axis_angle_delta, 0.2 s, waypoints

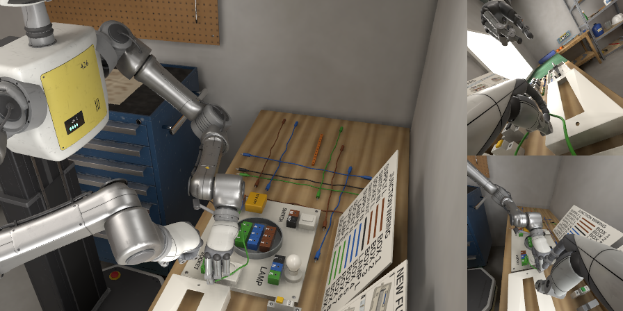R 528 -288 241, -30 19 -93, 54 84 0, 14, tips 15 29 134, 17 72 136, 7 47 81, -11 43 71. L 571 -186 68, 7 -34 -94, -20 92 -34, 0, tips 19 -47 122, 22 -58 124, 7 -49 68, -11 -47 60. Base. Camera 912 -895 966, -30 77 -56, 94 35 -3

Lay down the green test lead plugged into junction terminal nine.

right position: 0.0 0.0 0.0; gripper: 1.4; thumb: 0.0 0.0 0.0; index: 0.0 0.0 0.0; middle: 0.0 0.0 0.0; ring: 0.0 0.0 -0.1
left position: 0.0 0.0 0.0; gripper: 0.7; thumb: -0.5 2.3 1.0; index: -0.4 -1.8 0.9; middle: 0.0 0.2 0.8; ring: 0.0 0.1 0.5
